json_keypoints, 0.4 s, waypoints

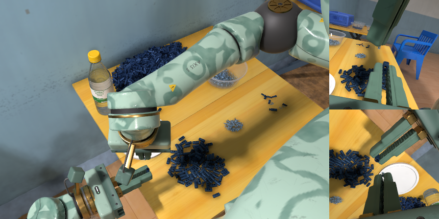R 475 134 176, 21 -11 -97, 48 88 0, 2. L 457 146 126, -1 -100 0, -100 1 0, 8. Camera 144 253 728, 58 -30 -76, -47 -88 -2
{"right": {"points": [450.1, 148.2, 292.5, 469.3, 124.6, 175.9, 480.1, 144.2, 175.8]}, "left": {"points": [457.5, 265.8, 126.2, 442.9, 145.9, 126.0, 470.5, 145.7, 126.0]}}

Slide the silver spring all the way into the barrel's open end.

{"right": {"points": [447.1, 148.7, 289.8, 465.7, 124.2, 173.2, 477.4, 145.6, 173.1]}, "left": {"points": [457.5, 265.8, 126.2, 446.7, 145.8, 126.0, 466.7, 145.7, 126.0]}}
